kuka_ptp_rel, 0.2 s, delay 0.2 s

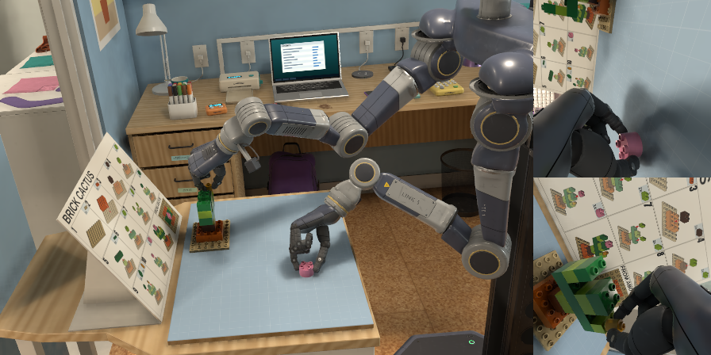R joints -17 62 -19 52 -16 -82 4, 680 -40 967, 11 -47 -88, 97 26 -2, 5, tips 15 30 124, 16 55 125, 6 45 63, -10 43 56, -22 42 51. L joints -27 4 0 111 -38 -79 -7, 462 170 861, 18 59 -79, -96 27 -1, 15, tips 15 -25 124, 15 -66 125, 6 -44 69, -10 -41 61, -21 -40 56. Torso joints 570. Base. Camera 518 1197 1606, 1 -89 -45, -100 3 -8

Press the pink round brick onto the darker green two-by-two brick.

R: GRIP(0.0)
L: GRIP(0.4)
L: SET_middle({middle_x 0.1, middle_y 0.0, middle_z -2.1})
L: SET_ring({ring_x 0.1, ring_y -0.9, ring_z -1.7})
L: SET_little({little_x 0.2, little_y 0.2, little_z -1.3})
